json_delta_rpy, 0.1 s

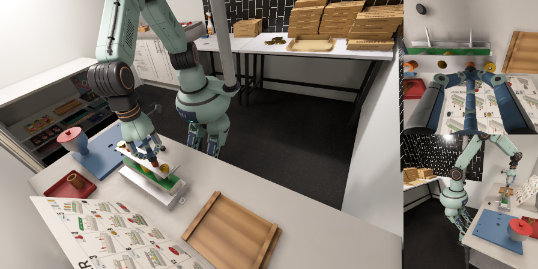R 450 254 1002, 0 -1 -100, 45 89 -1, 0, tips 0 -8 144, 6 3 144, -6 3 144. Base. Camera 616 687 1397, -52 -56 -65, -62 77 -17

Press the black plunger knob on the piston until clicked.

{"arm": {"position": {"x": -1.0, "y": 0.1, "z": 10.4}, "grip": 0.12, "thumb": {"thumb_x": 0.0, "thumb_y": -4.0, "thumb_z": 0.3}, "index": {"index_x": 2.8, "index_y": 2.0, "index_z": 0.2}, "middle": {"middle_x": -2.7, "middle_y": 2.0, "middle_z": 0.2}}}
